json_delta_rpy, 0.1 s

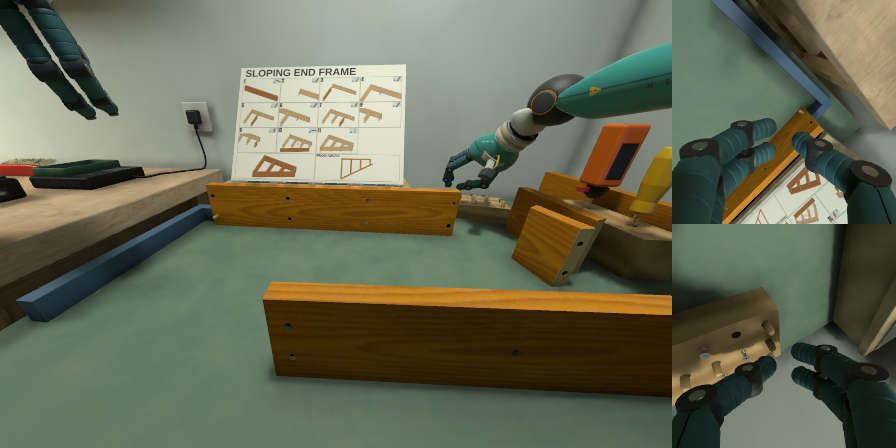R 755 -304 89, 66 19 -73, 25 86 45, 12, tips 0 -15 145, 12 14 146, -12 14 147. L 519 303 255, 35 1 -94, 79 54 30, 12, tips 0 15 146, 12 -15 147, -12 -14 147. Base. Head 0 25. Camera 198 0 232, 91 0 -42, 0 -100 0

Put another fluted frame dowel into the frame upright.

{"right": {"position": {"x": 0.6, "y": 0.7, "z": -5.8}, "grip": 0.07, "thumb": {"thumb_x": 0.0, "thumb_y": 2.4, "thumb_z": -1.1}, "index": {"index_x": 0.0, "index_y": -1.2, "index_z": -1.1}, "middle": {"middle_x": 0.0, "middle_y": -1.7, "middle_z": -1.1}}}
